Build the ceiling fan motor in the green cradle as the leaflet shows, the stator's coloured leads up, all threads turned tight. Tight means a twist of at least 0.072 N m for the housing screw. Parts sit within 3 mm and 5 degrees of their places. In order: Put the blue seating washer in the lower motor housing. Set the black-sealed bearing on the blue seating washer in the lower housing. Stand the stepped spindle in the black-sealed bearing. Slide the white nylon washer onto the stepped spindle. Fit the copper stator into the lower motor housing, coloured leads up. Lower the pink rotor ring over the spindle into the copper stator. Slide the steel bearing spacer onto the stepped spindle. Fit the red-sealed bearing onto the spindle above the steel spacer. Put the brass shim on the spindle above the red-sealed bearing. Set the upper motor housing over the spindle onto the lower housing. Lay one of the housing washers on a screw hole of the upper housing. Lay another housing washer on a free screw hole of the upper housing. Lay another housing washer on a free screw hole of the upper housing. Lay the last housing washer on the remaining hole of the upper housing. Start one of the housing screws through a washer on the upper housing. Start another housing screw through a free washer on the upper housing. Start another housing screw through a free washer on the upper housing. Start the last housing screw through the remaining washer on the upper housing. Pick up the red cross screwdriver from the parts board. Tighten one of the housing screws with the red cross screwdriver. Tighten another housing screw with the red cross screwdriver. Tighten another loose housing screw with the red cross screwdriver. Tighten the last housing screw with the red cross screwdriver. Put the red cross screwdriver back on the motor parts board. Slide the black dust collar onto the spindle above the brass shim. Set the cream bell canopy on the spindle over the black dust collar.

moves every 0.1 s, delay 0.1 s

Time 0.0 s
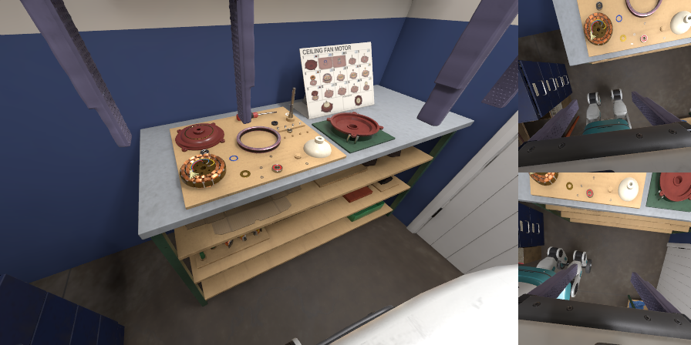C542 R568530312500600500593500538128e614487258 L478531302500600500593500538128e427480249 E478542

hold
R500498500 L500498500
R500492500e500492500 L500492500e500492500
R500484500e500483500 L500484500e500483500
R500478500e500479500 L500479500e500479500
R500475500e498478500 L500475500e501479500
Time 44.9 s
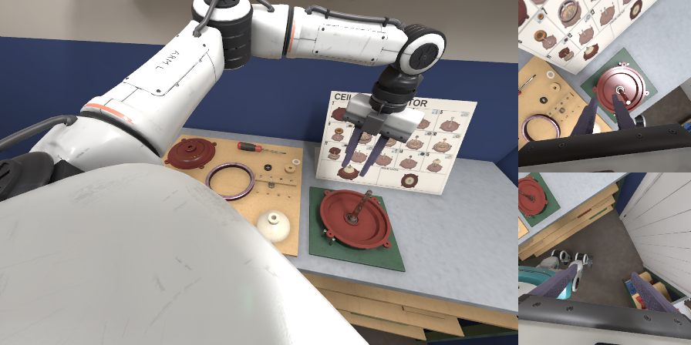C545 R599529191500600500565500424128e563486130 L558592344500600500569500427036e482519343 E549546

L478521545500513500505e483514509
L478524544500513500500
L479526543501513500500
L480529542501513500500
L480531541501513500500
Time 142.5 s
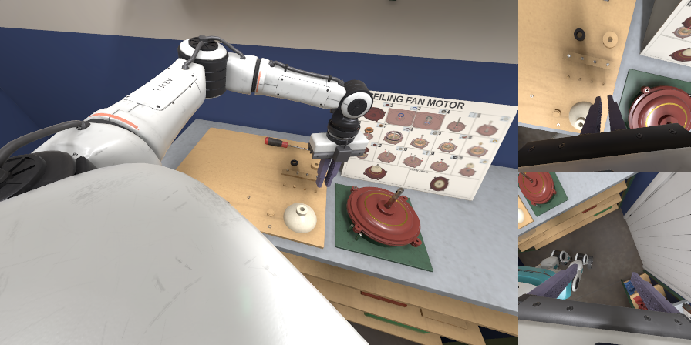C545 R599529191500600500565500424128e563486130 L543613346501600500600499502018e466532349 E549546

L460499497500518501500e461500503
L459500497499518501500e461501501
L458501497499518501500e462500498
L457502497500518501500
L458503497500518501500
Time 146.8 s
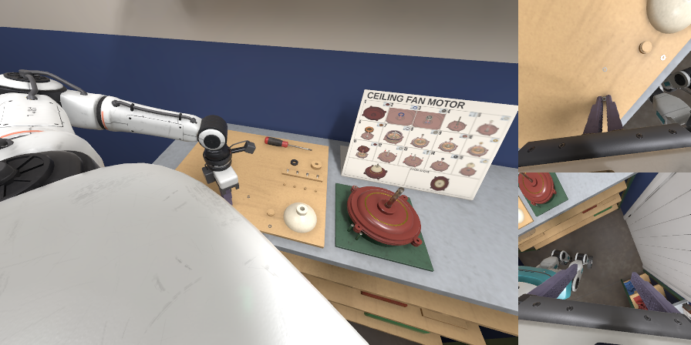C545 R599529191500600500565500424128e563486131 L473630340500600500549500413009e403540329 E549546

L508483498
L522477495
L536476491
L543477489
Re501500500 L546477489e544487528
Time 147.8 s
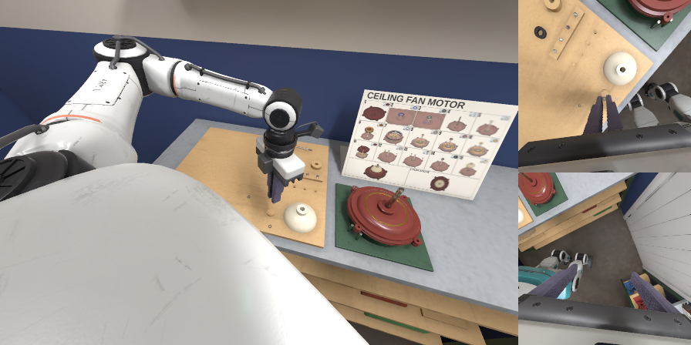C545 R599529191500600500565500424128e563486130 L515611330499600500549500413009e444532349 E549546

L552499487e555493503
L552500487e553495499
L551501487e551498495
L551503487e551500491
L551504487e550501487
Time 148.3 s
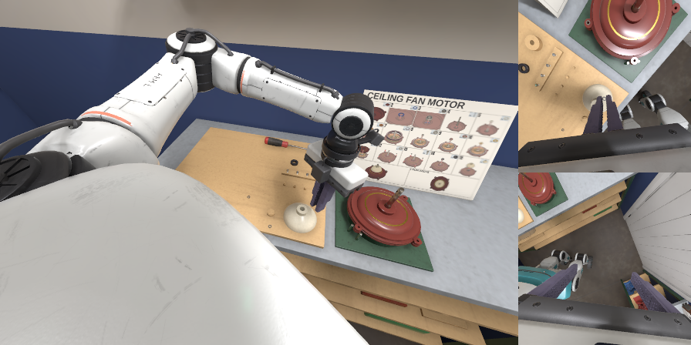C545 R599529191500600500565500424128e563486130 L544611322499600500549500413009e475530347 E549546

L551504487
L549504488
L542504490
L532503493
L517502497
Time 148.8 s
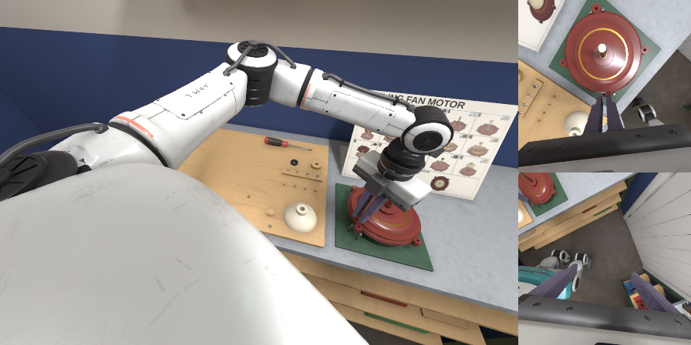C545 R599529191500600500565500424128e563486130 L568613316499600500549500413009e498532338 E549546

hold
hold
hold
L500500500
hold
hold
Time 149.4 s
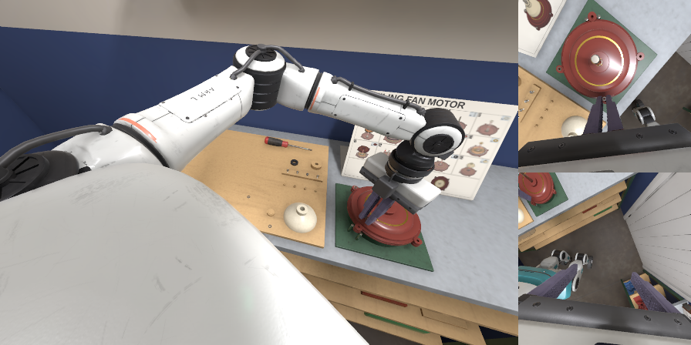C545 R599529191500600500565500424128e563486130 L569613316500600500549500413009e498533337 E549546

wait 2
L495505497
L491509494
L491512495
L494514497
L498512499
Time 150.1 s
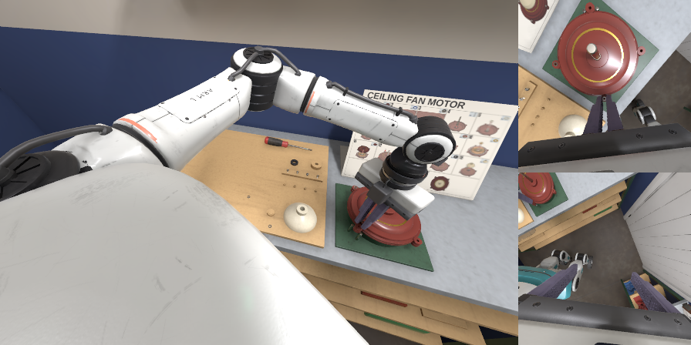C545 R599529191500600500565500424128e563486130 L566617314500600500549500413009e497535338 E549546

L500507500
L500503500
L500501500500500500510
L500501500500500500506
hold
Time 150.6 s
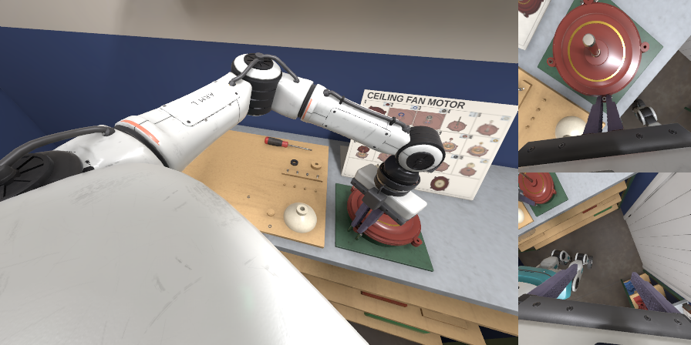C545 R599529191500600500565500424128e563486130 L566620314500600500549500413009e497536338 E549546

hold
hold
hold
L499500500
L495492502500497500500
L490484505500494500500e491487505
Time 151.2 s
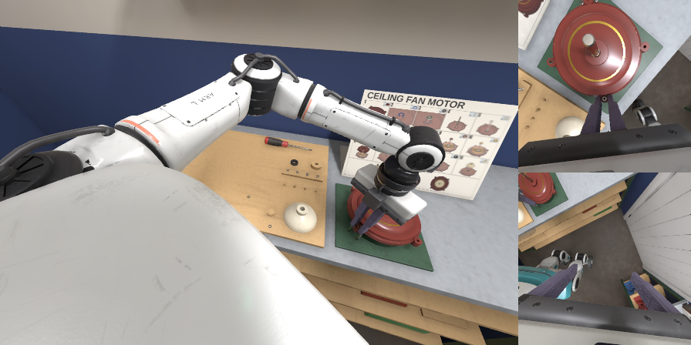C545 R599529191500600500565500424128e563486130 L565620314500600500549500413015e496535339 E549546

L479484509500490500500
L469490513500486500500
L469495513500485500500
L473498511500485501503
L476499510500485501500
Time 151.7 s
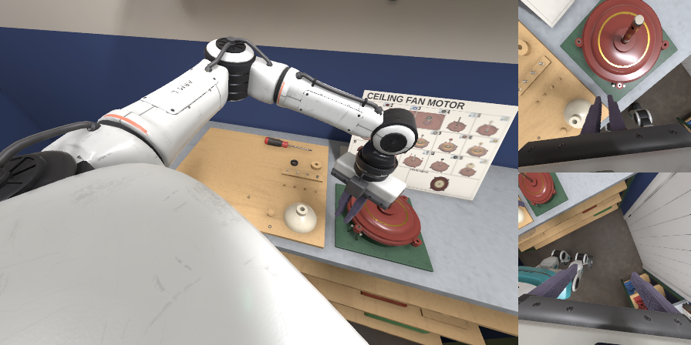C545 R599529191500600500565500424128e563486130 L552614319501600500568500427015e482531345 E549546

L477499510500484500500
L476499511500483500500
L475499511499483501500e476497505
L473500511499483501500e474495504
L472500512500483500500e470499504
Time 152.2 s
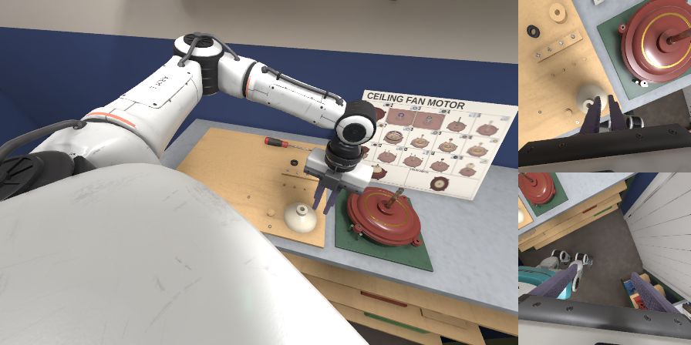C545 R599529191500600500565500424128e563486130 L538613325500600500588500452018e467530349 E549546

L472501513500483500500e470503503
L471502513500483501500e469503502
L471503512500483501500e470502500
L471503512500483500500e470502498
L472504512500484500500
